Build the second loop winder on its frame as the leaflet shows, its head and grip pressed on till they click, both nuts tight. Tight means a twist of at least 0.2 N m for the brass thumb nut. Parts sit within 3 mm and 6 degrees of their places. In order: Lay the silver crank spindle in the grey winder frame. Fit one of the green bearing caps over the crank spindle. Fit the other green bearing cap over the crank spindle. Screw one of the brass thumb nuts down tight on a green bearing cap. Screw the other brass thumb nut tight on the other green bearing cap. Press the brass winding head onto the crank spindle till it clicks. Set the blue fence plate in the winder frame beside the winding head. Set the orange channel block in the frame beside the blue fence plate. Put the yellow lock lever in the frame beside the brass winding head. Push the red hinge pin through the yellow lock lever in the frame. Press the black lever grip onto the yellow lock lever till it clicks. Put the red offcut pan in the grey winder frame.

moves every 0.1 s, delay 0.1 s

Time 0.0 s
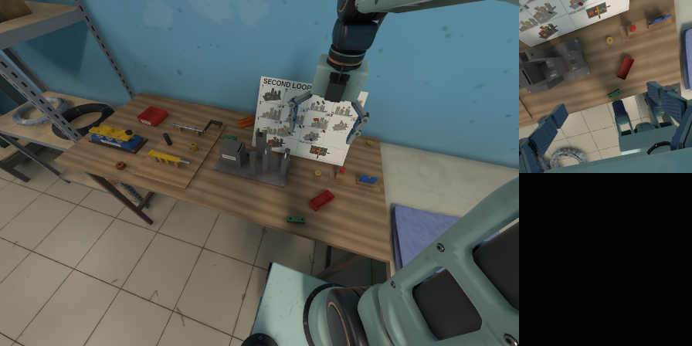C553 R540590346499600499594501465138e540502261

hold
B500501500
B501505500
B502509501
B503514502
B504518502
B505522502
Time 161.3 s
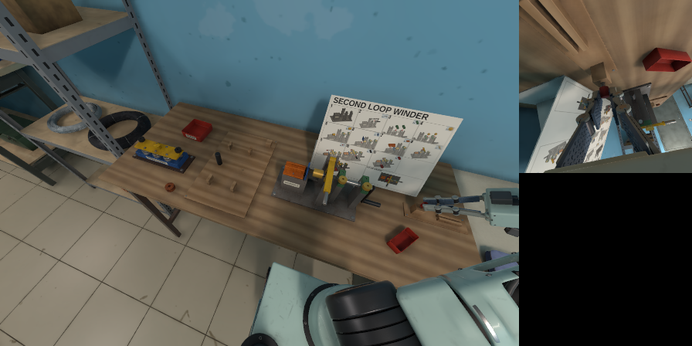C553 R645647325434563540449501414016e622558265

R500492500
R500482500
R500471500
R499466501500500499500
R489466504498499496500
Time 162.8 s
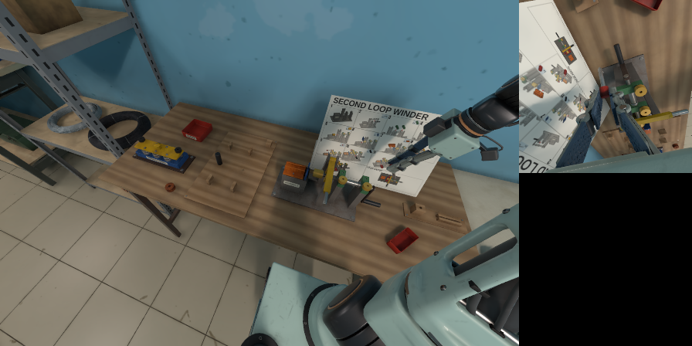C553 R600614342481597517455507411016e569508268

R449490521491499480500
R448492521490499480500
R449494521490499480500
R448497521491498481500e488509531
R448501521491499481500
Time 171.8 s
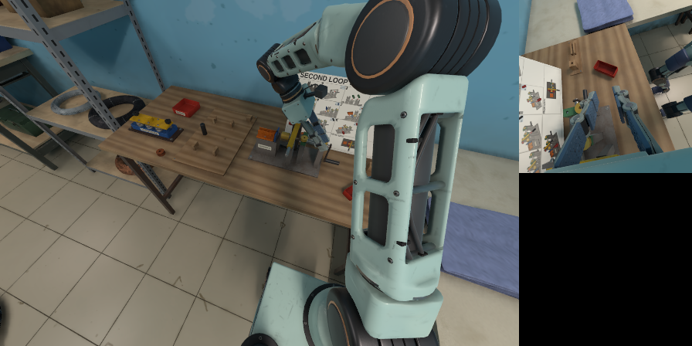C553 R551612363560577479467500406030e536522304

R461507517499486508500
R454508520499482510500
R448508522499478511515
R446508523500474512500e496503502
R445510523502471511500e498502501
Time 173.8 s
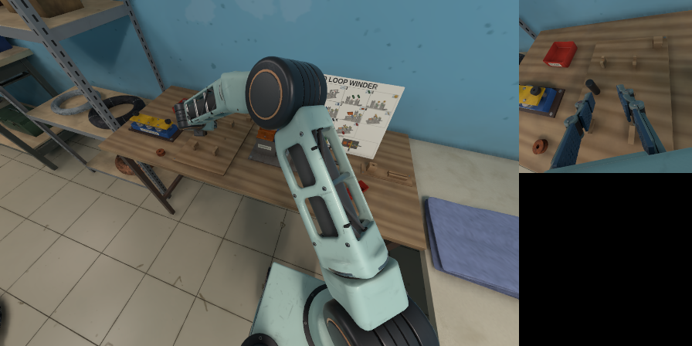C553 R443635414491568573600505507045e508543315

R485511513506494498500
R494506508
R499502503501499500500
hold
hold
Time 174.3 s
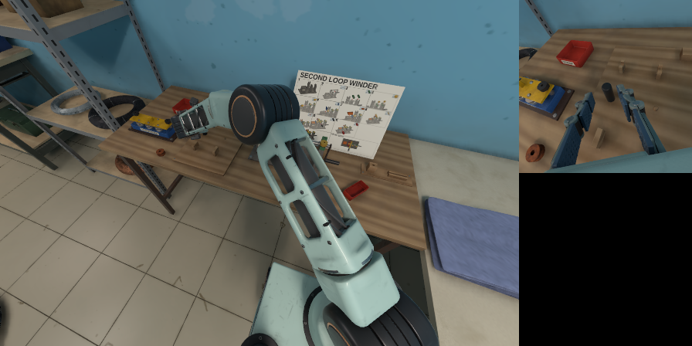C553 R435640420487562577599500517045e502552317

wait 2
R500502503
R500506506
R500511509
R499513511
R499514512501500500500
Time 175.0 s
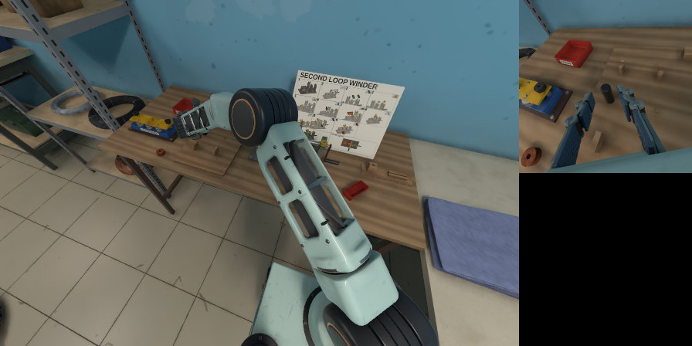C553 R435642422487562577599500517045e501554319

R499514513
R498515513
R499515512
R499511509
R499507506
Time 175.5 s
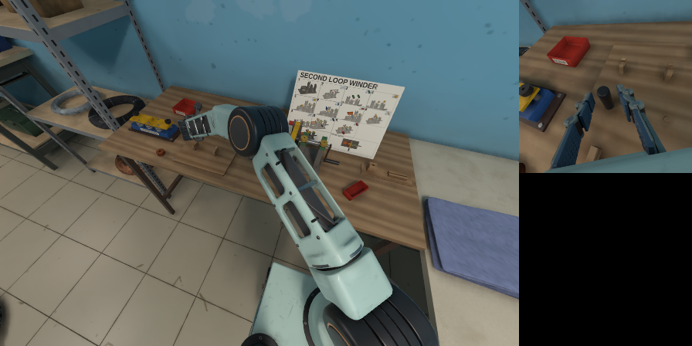C554 R434650429487561578599500517045e499565322

R499503503
hold
hold
R500500500500500500460
R500500500500500500460
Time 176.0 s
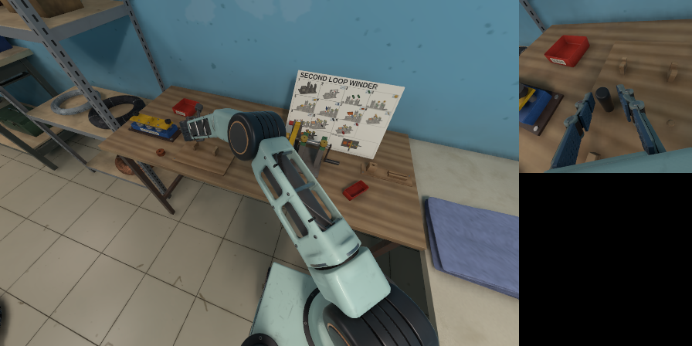C553 R434652431487561578599500517045e498568322

R500500500500500500460
R500500500500500500468
hold
hold
hold
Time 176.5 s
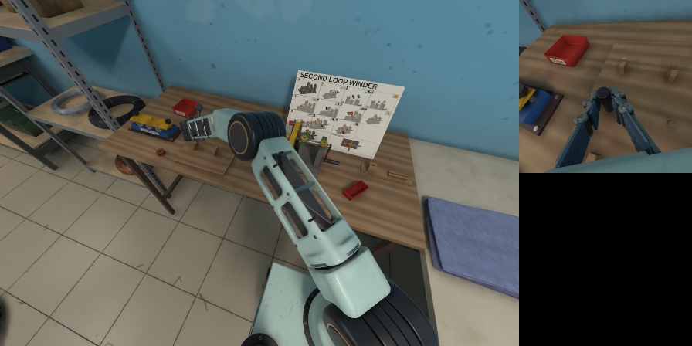C553 R434652431487561578599500517021e498568322

hold
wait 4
R499492500
R500482500
R502474497500499498500
R507472493500497494500e511478498
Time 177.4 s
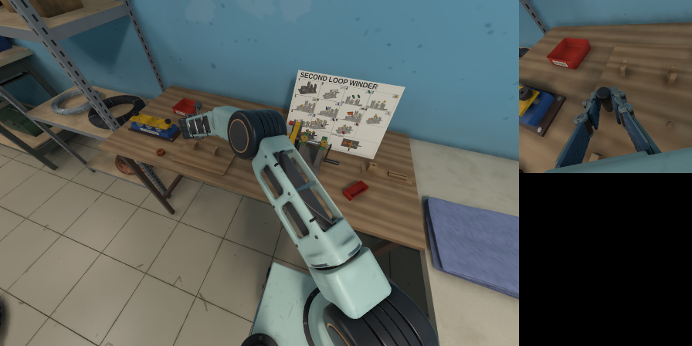C554 R434649431487561578599500517021e499565322

R518473482500493485500
R529476469499487477500
R537480461498483470500
R540483458497481465500
R541486459496479463500
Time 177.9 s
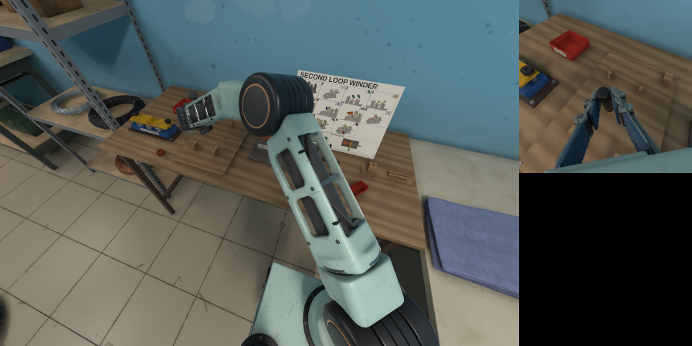C553 R445635418492565576589470535021e507545316

R540487459494477462500
R538489461493477462500
R537490462492476462500
R536491463490475463500e517479484
R537492464489475464500e517481485
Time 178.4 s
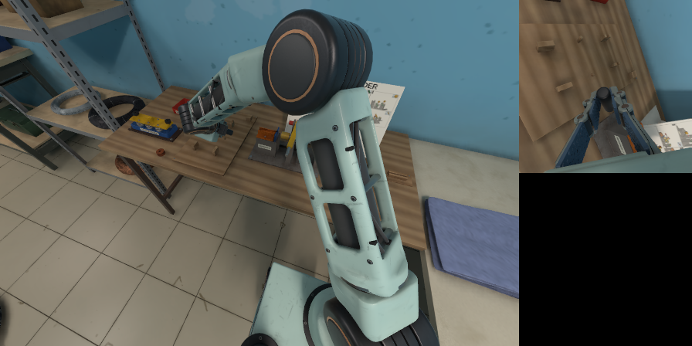C553 R466628396509572569529432567021e516527304

R537493465489475465500e513483484
R536494464487475465500e512484482
R537494464486475466500
R538495463484474467500
R541496462483474468500
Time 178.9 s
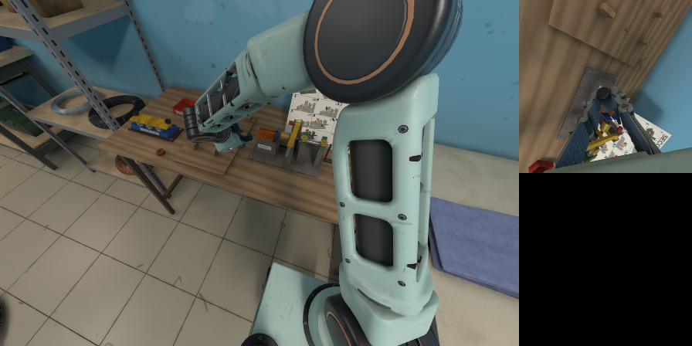C554 R486624376526575560452456576021e524517294

R543497461482475468500
R544500461482476470500
R544504463483479474500
R537507472486484481500
R528510482489489487500
